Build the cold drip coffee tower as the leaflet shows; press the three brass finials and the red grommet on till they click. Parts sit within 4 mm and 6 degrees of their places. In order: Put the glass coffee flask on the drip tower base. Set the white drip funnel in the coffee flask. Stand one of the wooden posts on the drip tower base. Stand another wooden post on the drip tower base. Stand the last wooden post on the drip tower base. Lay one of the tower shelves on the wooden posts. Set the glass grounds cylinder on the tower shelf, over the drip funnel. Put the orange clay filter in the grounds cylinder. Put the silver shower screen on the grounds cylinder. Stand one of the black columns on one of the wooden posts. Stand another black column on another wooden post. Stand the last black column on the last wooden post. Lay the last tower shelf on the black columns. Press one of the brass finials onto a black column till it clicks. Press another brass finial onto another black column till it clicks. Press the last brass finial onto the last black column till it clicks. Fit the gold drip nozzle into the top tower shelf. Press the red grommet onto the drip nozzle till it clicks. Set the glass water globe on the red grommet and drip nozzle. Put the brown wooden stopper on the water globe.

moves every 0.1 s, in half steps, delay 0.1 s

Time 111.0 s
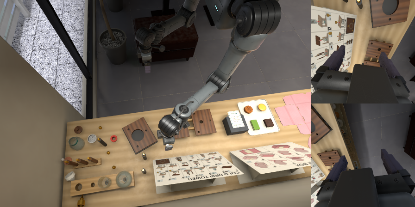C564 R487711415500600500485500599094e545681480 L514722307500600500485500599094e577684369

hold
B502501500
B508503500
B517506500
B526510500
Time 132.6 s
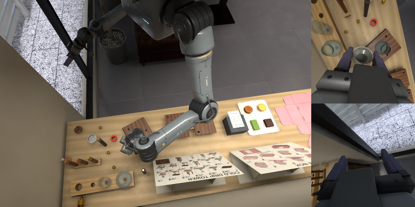C564 R360724432431563465484533593094e469673505 L462730300467594509538504593055e550668325

hold
hold
hold
L502506513500494506500e528498511
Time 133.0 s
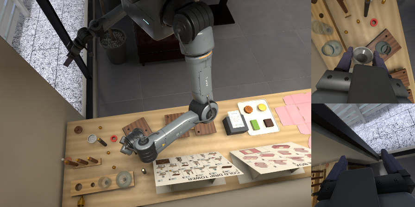C564 R360724432431563465484533593094e469673504 L462730300467594509538504592055e550668325

L504512528500488515500e555496525
L503512530501482523500e567502548
L499508523501478530500
L499508523501476532500
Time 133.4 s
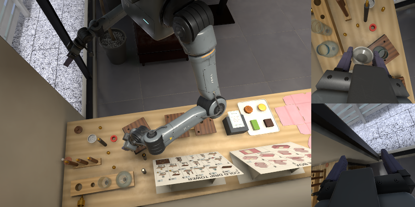C564 R360724432431563465484533593094e469673505 L462732305455589506527507596055e559668330

L502510528501476532500
L506510529499476531500
L506510529499476531500
L506508529501476532500
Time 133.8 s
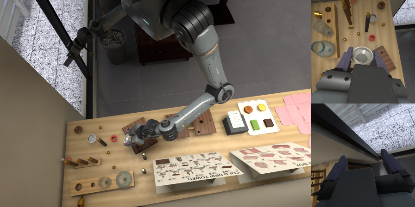C564 R360724432431563465484533593094e469673505 L463734311436576497508511599055e571670348

L508508530501476532500
L511508531499476531500
L513510531499476529500
L513508531501476530500
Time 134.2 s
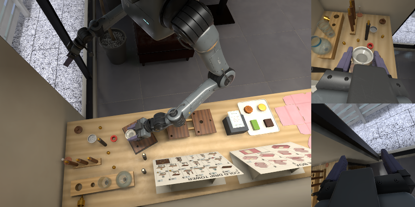C564 R360724432431563465484533593094e469673505 L464736317421560484488510599055e576670369

L514506529501476530500
L513508527499476529500
L512512523499476529500
L512524523501480525500
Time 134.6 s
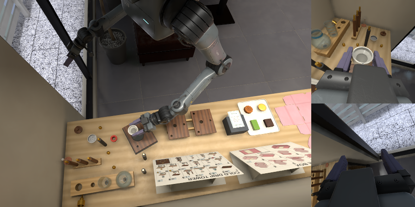C564 R360724432431563465484533593094e469673505 L467738323414541469468505595055e575669386

L512540523500486519500
L507548517501492511500
L503546509
L501528503
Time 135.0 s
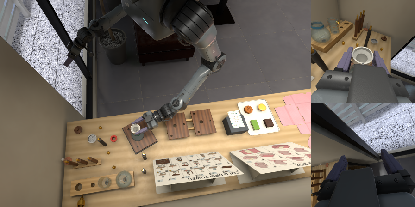C564 R360724432431563465484533593094e469673505 L470747327413531461459500591055e570670393

hold
hold
L500500500
L500502500
L500506500499500502500
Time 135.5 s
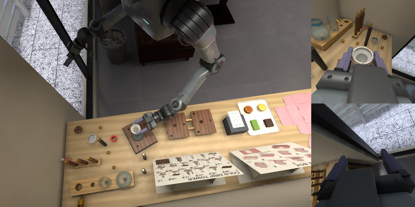C564 R360724432431563465484533593094e469673505 L470749328413531462460500591055e569672391

L502512501
L500516500
L500520500
L500522500
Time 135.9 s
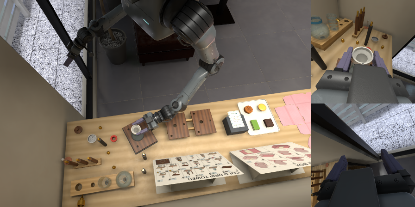C564 R360724432431563465484533593094e469673505 L470752328413530462460500591055e567672390

L499528502
L500528500
L500526500
L500516500
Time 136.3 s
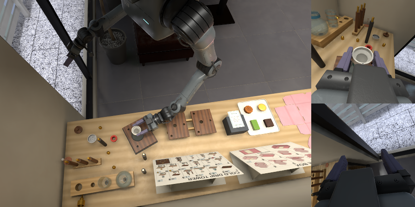C564 R360724432431563465484533593094e469673505 L470757328413530461459500591055e565674388

hold
hold
L501504503501500498515
hold
hold
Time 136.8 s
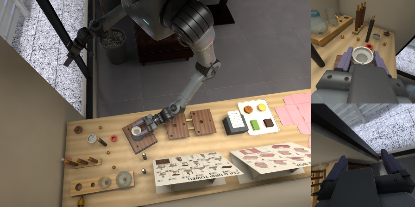C564 R360724432431563465484533593094e469673505 L470759327413530461459501591055e564675387

hold
L500500500
hold
hold
hold
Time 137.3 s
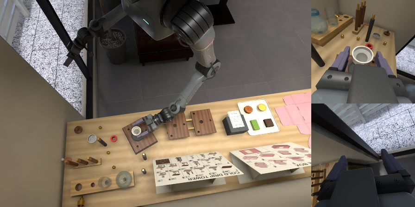C564 R360724432431563465484533593094e469673505 L470759328413531461460500591070e564675387

L500478500
L498454499
L496436499
L489426495
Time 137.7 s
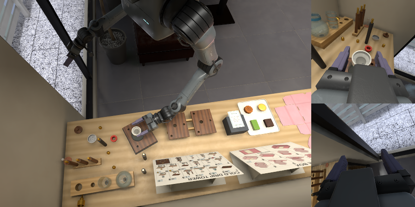C564 R360724432431563465484533593094e469673505 L470753328413531461459500591070e566673389

L473424487503500490500
L457426483506500481460
L446426492506500475460e490496524
L446428511506500473460
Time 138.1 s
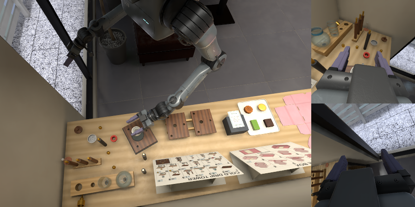C564 R360724432431563465484533593094e469673505 L463736325417540462460502591070e570670394

L455434532508500473500
L466440544508500475461
L475454540505500485500
L482470530502500492500
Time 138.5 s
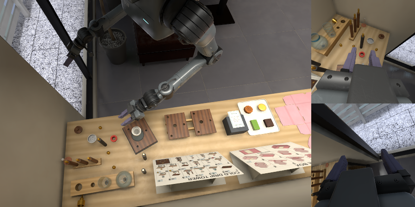C564 R360724432431563465484533593094e469673505 L454722332426557465460504592030e566669401

L491484514
hold
hold
hold
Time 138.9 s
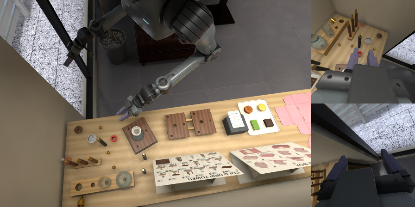C564 R360724432431563465484533593094e469673505 L452719335427559465460505592027e565668405

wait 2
B500503503
B500511513
B499522528
B498533542
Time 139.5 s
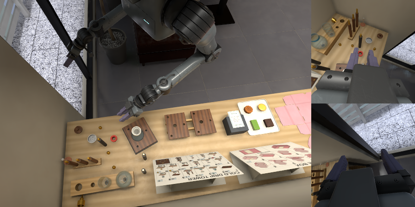C564 R361724429431563464482533593094e469673503 L454719333428559464459505591027e566668404

B497542554
B496549563
B495553569
L502500501 B495556572
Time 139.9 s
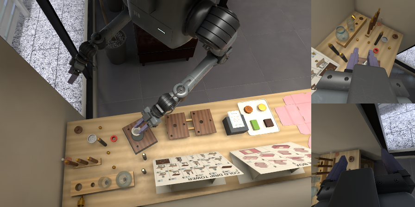C564 R374724394438563454468533589094e469673485 L481719315434559453445505583027e581668403

B495556571
B495553568
B496547562
B497540552
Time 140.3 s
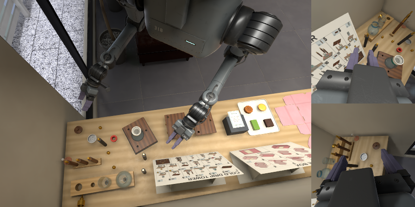C564 R401724351449563442450533580094e475673460 L523719296446559440429505570027e601668404

B498531540
B499521527
B499509513
hold
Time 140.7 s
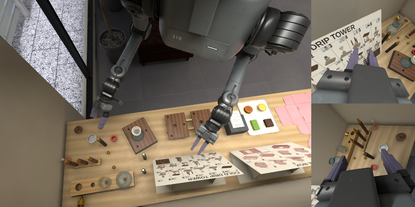C564 R422725329457563436440533573094e480673446 L550719290454559434420505560027e613668407

hold
hold
hold
hold
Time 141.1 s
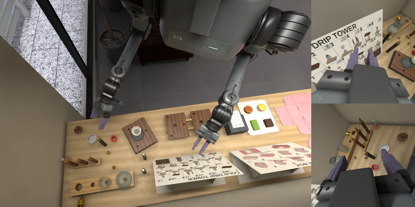C564 R422724329457563435440533572094e480673446 L550719291454559434420505560027e613668408

hold
R500502500 L500502500
R500514500e500514500 L500514500e500514500
R500530500e500532500 L500530500e500532500
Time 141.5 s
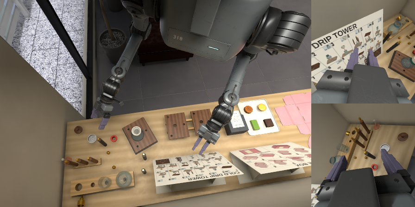C564 R422725329457563435440533572094e480673446 L550720291454559433420505560027e613668408

R500544500e500542500 L500544500e500542500
R500550500e501542498 L500550500e501542498
R500546500e501542498 L500548500e501542498
R500542500e500542500 L500542500e500542500
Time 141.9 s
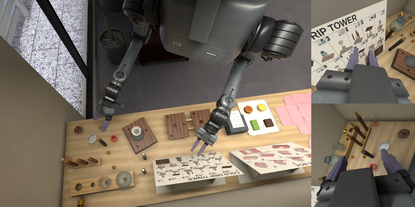C564 R422735329457563435440533572094e480681446 L550730291454559434420505560027e613676407

R500534500e499542502 L500532500e499540502
R500520500e499530502 L500518500e499530502
hold
hold
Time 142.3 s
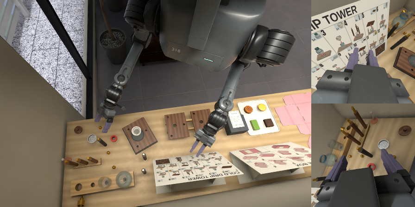C564 R422741329457563435440533572094e480690446 L550735291454559433420505560027e613684408

hold
hold
R499500496
R493496475506500500500
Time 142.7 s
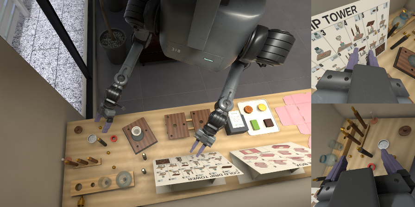C564 R422741329457563435440533572094e480690446 L550735291454559434420505560027e613684408

R486494450513498498460
R479494425523498494460
R473498416530498492460
R472490414532498491500
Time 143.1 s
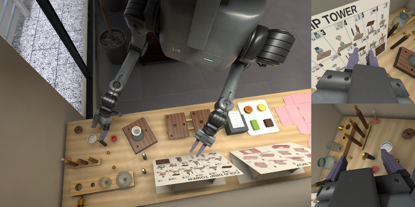C564 R418740316460572444439525575094e475694435 L550736291454559433420505560027e613684408

R475482419534496492500
R479476426533496487460
R480474435533496483472
R485476445533496483500
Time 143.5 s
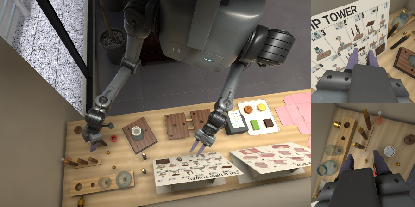C564 R413736299468587462439511578054e466698407 L550736291454559433420505559027e613684408

R488482452532496485500
R486504458527498487500
R489530461519498491500
R493544477510498495500
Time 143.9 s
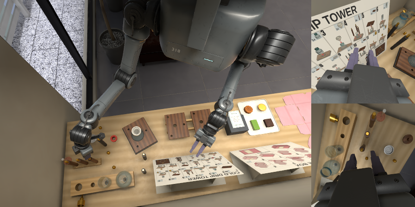C564 R409735289478596481438501578040e461694381 L550735291454559433420505559027e613684408

R497544491
R501530498500500500500
hold
hold
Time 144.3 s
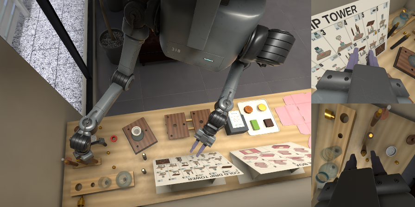C564 R409743287480597484437500578040e458692377 L550736291454559434420505560027e613684408

hold
hold
hold
R500528500
R498558499
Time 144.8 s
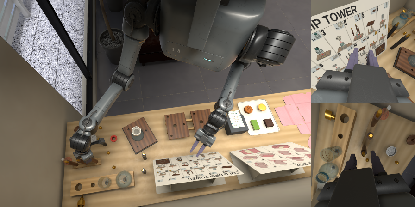C564 R409743286480597484437500578040e458692377 L550736291454559434420505560027e613684408

R499574502
R500578500
R500572500
R500556500
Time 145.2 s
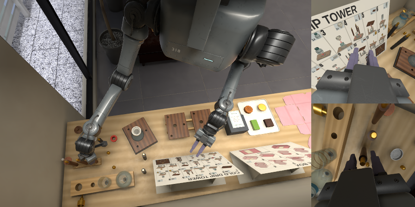C564 R409760287480597484437500578040e457691376 L550736291454559433420505560027e613684408

R500530500
hold
hold
R500500500500500500470
hold
